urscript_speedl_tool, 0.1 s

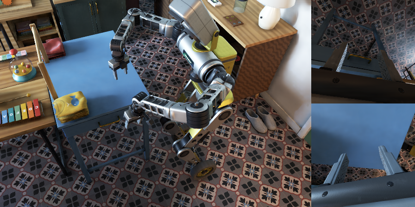R -199 1038 1113, 0 100 0, 73 0 68, 60. L -109 1058 773, -23 97 9, -82 -14 -56, 60. Base. Camera 1949, 0 76 65, 100 0 0

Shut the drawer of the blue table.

halt
